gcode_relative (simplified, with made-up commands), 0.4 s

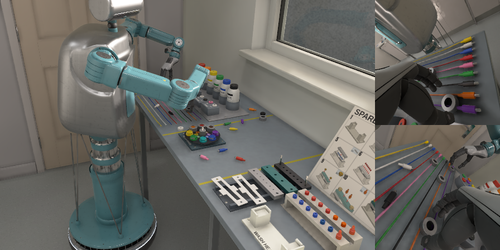R 407 135 35, 0 0 -100, -30 95 0, 50, tips 15 14 124, 24 79 125, 6 79 125. L 280 459 46, 0 0 -100, 48 88 0, 55, tips 15 -12 125, 24 -82 126, 6 -82 125. Base. Camera 388 -1457 725, 1 89 -45, 100 0 1

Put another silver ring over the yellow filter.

T1 G91 G1 X0.4 Y0.5 Z-13.6 A0.0 B0.0 C0.0 S36.0
T1 M100 (thumb) 0.1 3.5 0.1
T1 M100 (index) 0.0 -4.3 0.0
T1 M100 (middle) 0.0 -5.5 0.0
